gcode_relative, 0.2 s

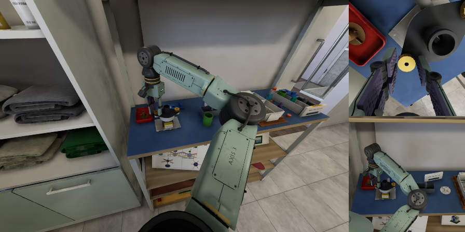R 719 106 102, 0 0 -100, -47 -88 0, 31. Camera 242 2 453, 78 2 -63, 3 -100 0

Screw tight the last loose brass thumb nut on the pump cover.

G91 G1 X0.0 Y0.0 Z0.0 A-0.2 B0.0 C7.0 S13.7
